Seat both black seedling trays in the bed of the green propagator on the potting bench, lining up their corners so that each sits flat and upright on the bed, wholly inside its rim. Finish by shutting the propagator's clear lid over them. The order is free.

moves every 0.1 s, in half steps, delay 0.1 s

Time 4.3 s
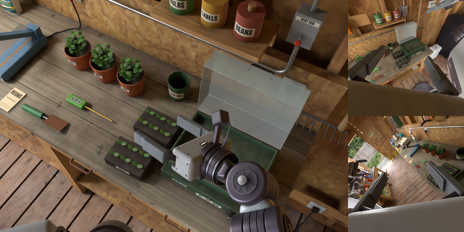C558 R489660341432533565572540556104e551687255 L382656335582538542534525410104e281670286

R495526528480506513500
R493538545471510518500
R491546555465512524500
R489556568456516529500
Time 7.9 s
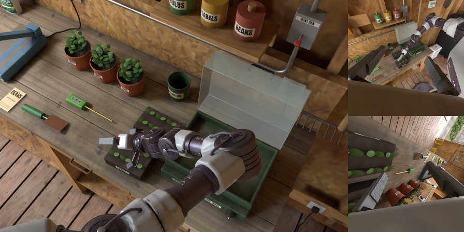C558 R443777391432565533427435478104e534690339 L382656335582538542534525410104e281670286

R498534496
R501518497
hold
hold
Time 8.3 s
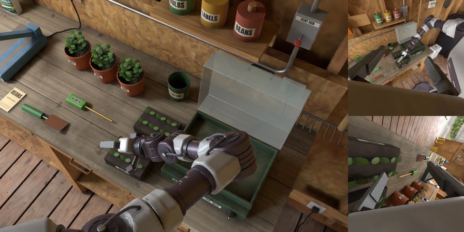C558 R443782391432565533428434479104e532694340 L382656335582538542534525410104e281670286

R501498497
hold
R501498497
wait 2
R501510497
R501532497
R501548497
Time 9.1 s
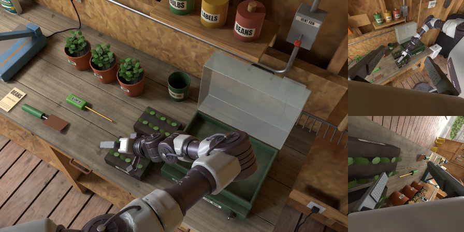C558 R443783391432565533427434479104e532694340 L382656335582538542534525410104e281670286

R502550499
R501544497
R502536495
R502526495
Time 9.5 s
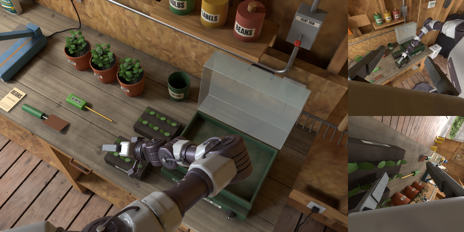C558 R443788391432564536428435477098e530699341 L382656333582538542534525410104e281670286

R503520496
R496520493
R483518486
R464516476
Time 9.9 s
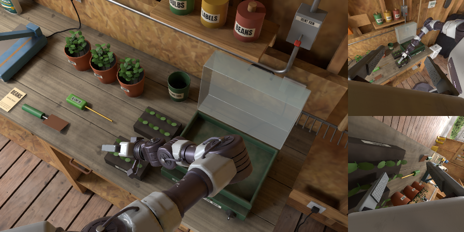C558 R443788391433565536427436478100e530698341 L382656334582538542534525410104e281671286

R442514466
R434514459
R432504467
R443504467
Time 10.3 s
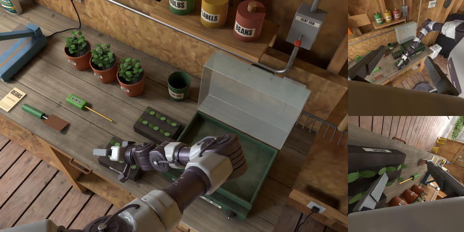C558 R434790387433565534427435479103e526702343 L383656335582538542535525410104e281670286

R453508469
R462510473
R467510477
R477510483
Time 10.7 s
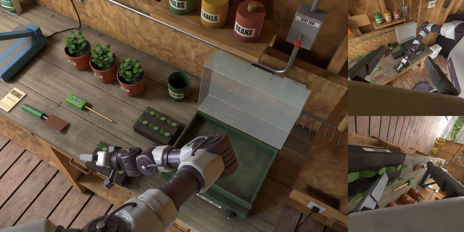C558 R424790382432565534427435479102e522705345 L382656334582538542534525410104e281670286

R487510489
hold
R496510493
hold
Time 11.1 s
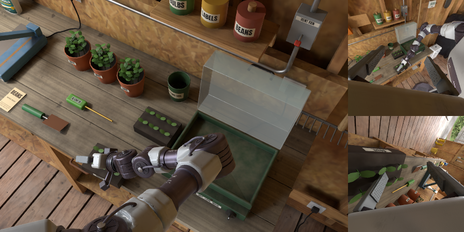C558 R421790381433565535426436479102e521706346 L383656335582538542534525410104e281670286

R495510491
R491512484
R486514475
R490514478
hold
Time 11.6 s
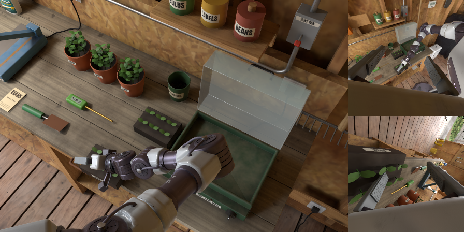C558 R420790380433565535427436478102e520707346 L382656334582538542534525410104e281670286

R503514494496500500500
hold
hold
R503480494496500500467
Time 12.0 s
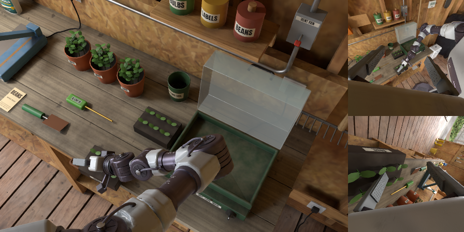C558 R419790379432565534427435478101e520708346 L382656334582538542534525410104e281670286

R504450491496502502500
R503430485501508513500
R508444468500516521500
R512472459503522526500
